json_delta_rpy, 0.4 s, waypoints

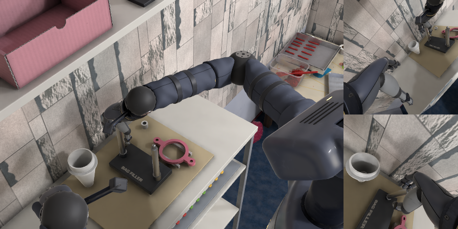R 594 -236 125, -2 -2 -100, 94 -33 -1, 49, tips 16 14 124, 22 79 125, 4 79 125, -12 74 122, -29 78 111. L 507 111 271, 0 0 -100, -82 58 0, 96, tips 15 12 123, 21 -106 124, 4 -106 125, -13 -107 122, -28 -104 102. Camera 139 416 1032, 28 -63 -73, -93 -37 -3

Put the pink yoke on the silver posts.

{"right": {"position": {"x": -13.6, "y": -6.4, "z": 81.4}, "rotation": {"roll": 0.0, "pitch": -0.1, "yaw": 2.0}, "grip": 1.00, "thumb": {"thumb_x": -0.3, "thumb_y": -26.3, "thumb_z": -0.8}, "index": {"index_x": -1.4, "index_y": 26.4, "index_z": -0.3}, "middle": {"middle_x": -0.1, "middle_y": 27.4, "middle_z": 0.5}, "ring": {"ring_x": 0.0, "ring_y": 32.1, "ring_z": -0.7}, "little": {"little_x": 0.8, "little_y": 26.4, "little_z": -7.8}}, "left": {"position": {"x": -0.3, "y": 0.2, "z": 0.1}}}
